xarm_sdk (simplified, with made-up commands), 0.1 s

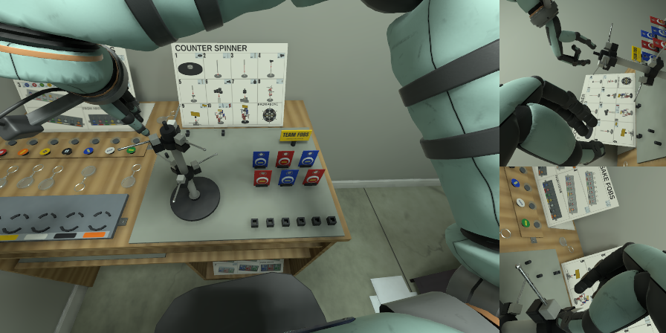R 410 126 322, 10 -20 -97, 93 36 2, 15, tips 13 20 105, 13 59 106, 5 36 62. L 332 366 311, 56 -20 -80, -30 85 -43, 14, tips 12 -26 105, 20 -53 106, 6 -53 105. Base. Head -10 48. Camera 109 -11 551, 60 -12 -79, -18 -98 2
right.set_servo_cartesian([409.6, 125.9, 322.1, 178.7, 13.1, 110.8])
right.set_gripper_position(154)
right.move_thumb(13.0, 20.4, 104.8)
right.move_index(13.3, 58.7, 105.9)
right.move_middle(5.1, 36.5, 62.2)
left.set_servo_cartesian([332.1, 365.5, 311.0, -152.0, 24.6, -148.0])
left.set_gripper_position(153)
left.move_thumb(12.1, -25.6, 104.7)
left.move_index(19.7, -52.7, 105.5)
left.move_middle(5.6, -52.7, 105.4)
base.move(0.0, 0.0, 0.0)
head.move(-10.3, 48.0)

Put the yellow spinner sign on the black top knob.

right.set_servo_cartesian([409.3, 125.8, 322.1, 178.7, 13.2, 110.8])
right.set_gripper_position(188)
right.move_thumb(12.5, 16.4, 105.3)
right.move_index(12.8, 63.7, 106.4)
right.move_middle(5.1, 37.0, 67.7)
left.set_servo_cartesian([331.8, 365.4, 311.1, -152.0, 24.6, -148.0])
left.move_thumb(12.1, -25.2, 105.0)
left.move_index(19.7, -52.8, 105.6)
left.move_middle(5.6, -52.9, 105.5)
